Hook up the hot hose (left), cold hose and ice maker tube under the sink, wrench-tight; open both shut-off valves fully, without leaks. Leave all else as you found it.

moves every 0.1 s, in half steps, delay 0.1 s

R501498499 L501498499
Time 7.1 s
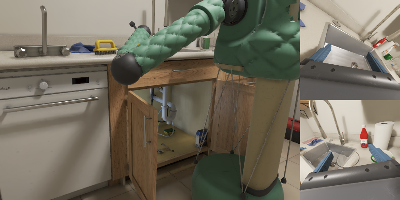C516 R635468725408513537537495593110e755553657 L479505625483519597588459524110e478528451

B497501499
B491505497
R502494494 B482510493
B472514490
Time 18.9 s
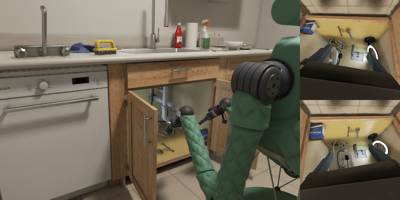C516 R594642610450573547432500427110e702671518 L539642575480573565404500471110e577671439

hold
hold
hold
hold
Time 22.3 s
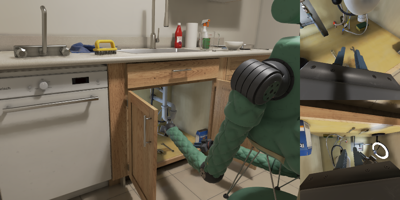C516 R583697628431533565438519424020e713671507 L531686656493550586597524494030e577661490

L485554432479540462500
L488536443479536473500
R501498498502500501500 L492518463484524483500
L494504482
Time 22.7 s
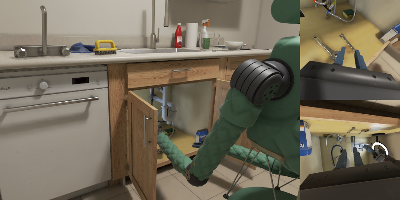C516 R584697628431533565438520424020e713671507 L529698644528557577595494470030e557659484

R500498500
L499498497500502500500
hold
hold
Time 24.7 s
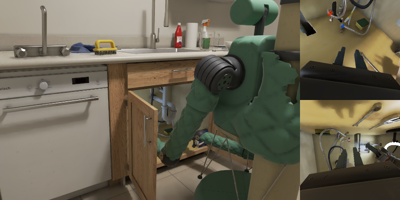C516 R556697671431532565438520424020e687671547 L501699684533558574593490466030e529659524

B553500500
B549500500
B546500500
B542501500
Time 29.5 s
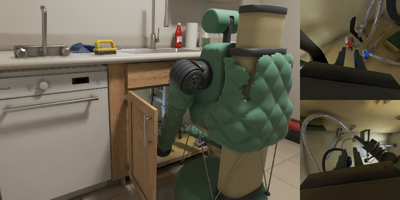C516 R535697704431532565438520424020e665679584 L492712731511559580597513478026e521669565

L502518524490498501500e498482538
L503510514e500490523
L501500505500500500500
hold
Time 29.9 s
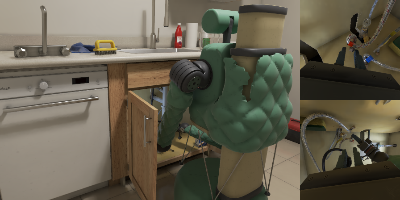C516 R534697704431532565438520424020e665680584 L492715736509565576597512478026e521665574

L499496497500500500474
hold
hold
L500498500
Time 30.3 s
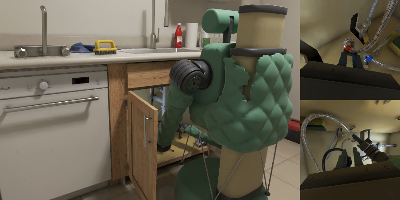C516 R535697704431532565438520424020e665679584 L492715735509565576597512478016e521665573

hold
hold
L500496500
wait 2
L487490494503496514500
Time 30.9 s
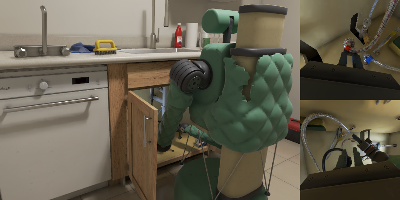C516 R535697704431532565438520424020e665679584 L492715736509565576597512478015e521665574

L473484491507494530500
L460476485509490547500
L448468482510488560500
L444462480504488566500
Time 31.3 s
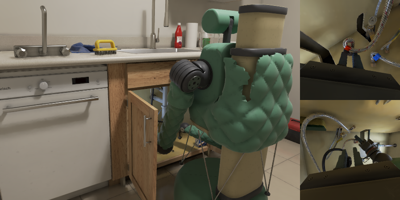C516 R535697704431532565438520424020e665679584 L486712733490561578592536484015e523667570

L443460479494488567500e549506497
L446458477482488564500e543500510
L449456476471488559500e528494519
L455454477456492548500
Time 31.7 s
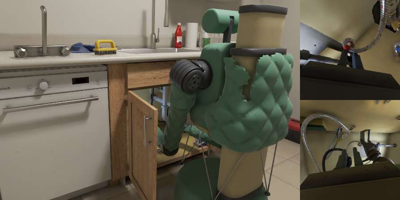C516 R535697704431532565438520424020e665679584 L474705729458555572568572485015e532669568

L460454480444496534500
L473458483438504514500
L483462485436510498500
L494466487439518484500
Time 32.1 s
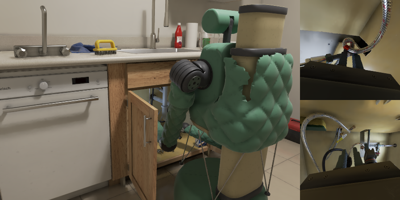C516 R535697704431532565438520424020e665679584 L468696725446569548553572455015e530666575

L504468490444524473500e456452569
L510470492449532464500
L511472493457538462500
L511474493465546458500
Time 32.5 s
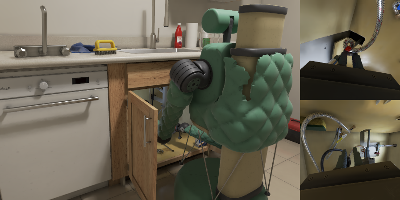C516 R535697704431532565438520424020e665679584 L468691723468591526551540424015e522657587

L513474494473550456500
L514474492484554457500
L512474491493558461500
L508478491502560466500
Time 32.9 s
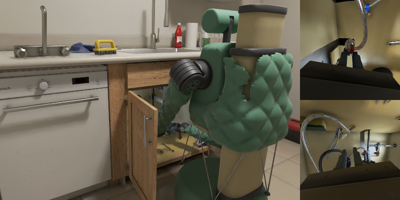C516 R535697704431532565438520424020e665679583 L471687722503599516527515405015e514649596

L504478490509562470500
L503480488516562477500
L500482488521562480500
L496484488526562485500
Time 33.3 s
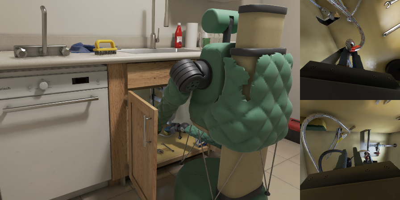C516 R535697704431532565438520424020e665679583 L472683720528595516487521403015e507647596

L492486486531560488500
L492486486536558494500
L491488485539556498500
L489490487538554502500
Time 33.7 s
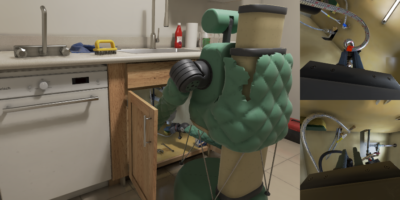C516 R535697704431532565438520424020e665679584 L470681717542588522451542424015e500647592

L486492484539552505500
L489492487535542505500
L492492490527530502500
L498494496515518502500
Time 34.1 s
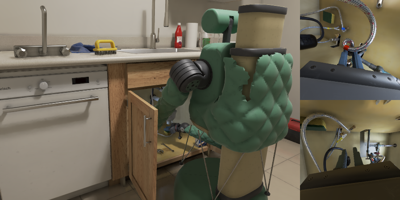C516 R535697704431532565438520424020e665679584 L468680714547583529429556457015e496650586

L499496497506508501500
hold
hold
L498496499500502500500
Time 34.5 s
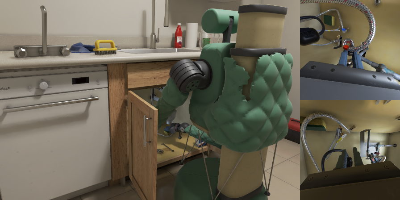C516 R535697704431532565438520424020e665679584 L468680714549582531426557464015e495650585

hold
hold
hold
hold
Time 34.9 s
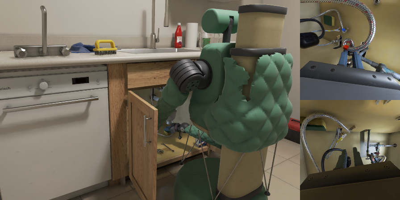C516 R535697704431532565438520424020e665679584 L468680714549582530426557464015e494650585

hold
hold
hold
hold
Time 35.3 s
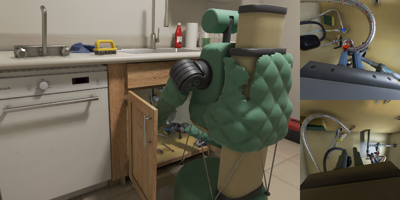C516 R535697704431532565438520424020e665679584 L468680714549582530426557464015e494650585

hold
hold
hold
hold
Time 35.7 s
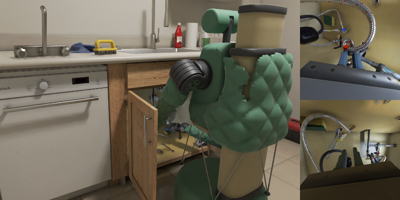C516 R535697704431532565438520424020e665679583 L468680714549582530426557464015e494650585

hold
hold
hold
hold
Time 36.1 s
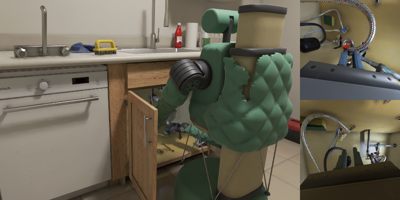C516 R535697704431532565438520424020e665679583 L468680714549582530426557464015e494650585

hold
hold
hold
hold
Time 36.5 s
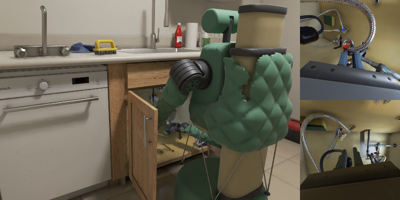C516 R535697704431532565438520424020e665679584 L468680714549582530426557464015e494650585

hold
hold
hold
hold
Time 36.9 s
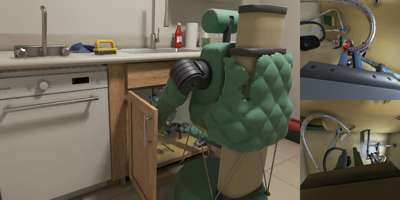C516 R535697704431532565438520424020e665679583 L468680714549582530426557464015e494650585

hold
hold
hold
hold
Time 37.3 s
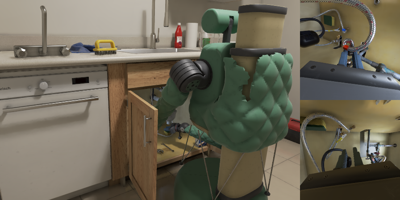C516 R535697704431532565438520424020e665679584 L468680714549582530426557464015e494650585

hold
hold
hold
hold
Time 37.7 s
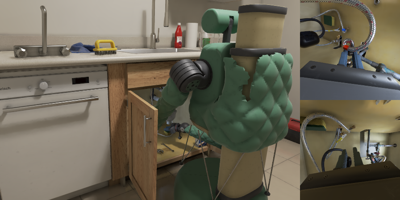C516 R535697704431532565438520424020e665679584 L468680714549582530426557464015e494650585

hold
hold
hold
hold
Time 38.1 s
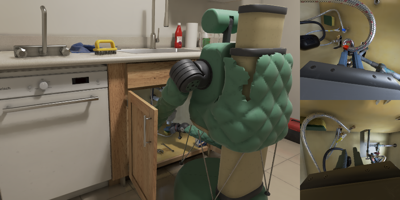C516 R535697704431532565438520424020e665679583 L468680714549582530426557464015e494650585

hold
hold
hold
hold
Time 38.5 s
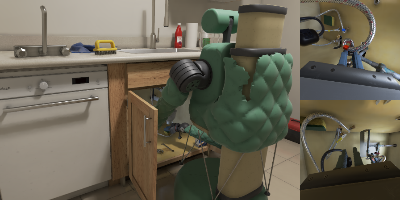C516 R535697704431532565438520424020e665679584 L468680714549582530426557464015e494650585

hold
hold
hold
hold
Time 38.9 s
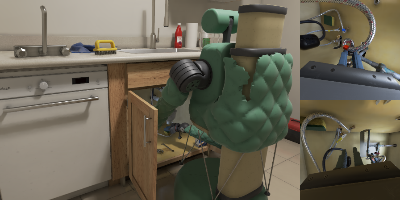C516 R535697704431532565438520424020e665679584 L468680714549582530426557464015e494650585

hold
hold
hold
hold
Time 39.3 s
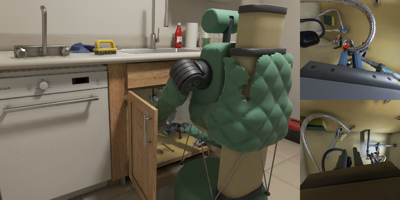C516 R535697704431532565438520424020e665679583 L468680714549582530426557464015e494650585

hold
hold
hold
hold
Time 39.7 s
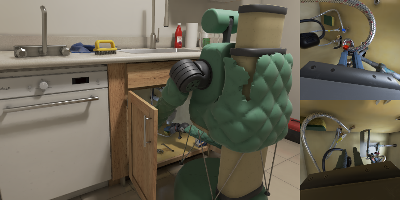C516 R535697704431532565438520424020e665679583 L468680714549582530426557464015e494650585

hold
hold
hold
hold
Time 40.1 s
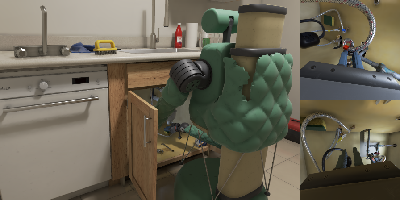C516 R535697704431532565438520424020e665679584 L468680714549582530426557464015e494650585

hold
hold
hold
hold
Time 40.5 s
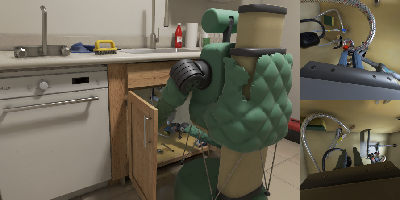C516 R535697704431532565438520424020e665679583 L468680714549582530426557464015e494650585

hold
hold
hold
hold
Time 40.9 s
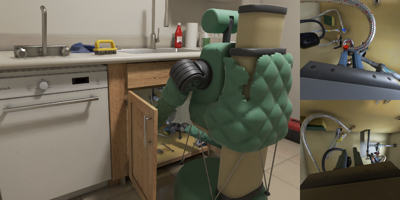C516 R535697704431532565438520424020e665679584 L468680714549582530426557464015e494650585

hold
hold
hold
hold
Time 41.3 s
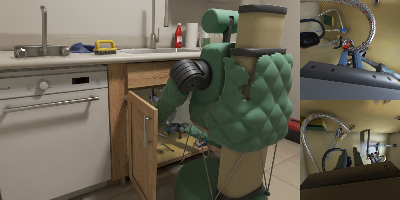C516 R535697704431532565438520424020e665679584 L468680714549582530426557464015e494650585

hold
hold
hold
hold
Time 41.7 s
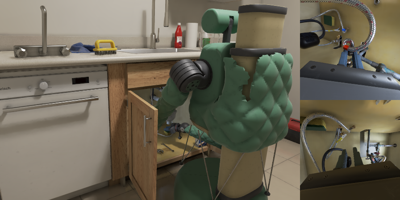C516 R535697704431532565438520424020e665679583 L468680714549582530426557464015e494650585

hold
L499496502
L490494513498494499500
L482492522498490499500
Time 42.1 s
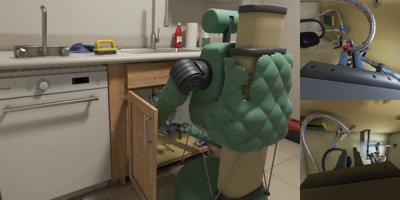C516 R535697704431532565438520424020e665679583 L467680714549582530426557464015e494650585

L482490522498492499500
L489494514
L495496509
L496496507500498504500
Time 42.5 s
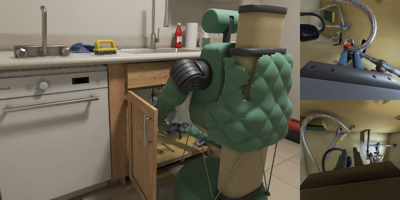C516 R535697704431532565438520424020e665679584 L464679718548582531428557460016e493647588

L495498504489496522500
L495498504479496539500
L495498504474496547500
L496496502475496545500
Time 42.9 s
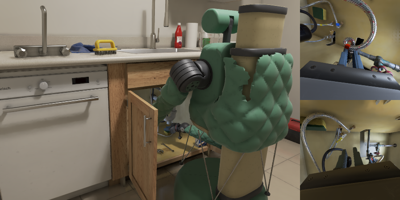C516 R535697704431532565438520424020e665679583 L464679718532592521419538455016e491645589

L500496500484496530500
L505496496
hold
hold
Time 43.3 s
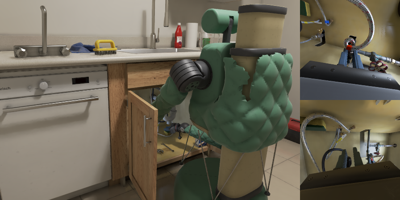C516 R534697704431532565438520424020e665679584 L463680717515598512415519451016e490643591

L505496496
hold
hold
hold
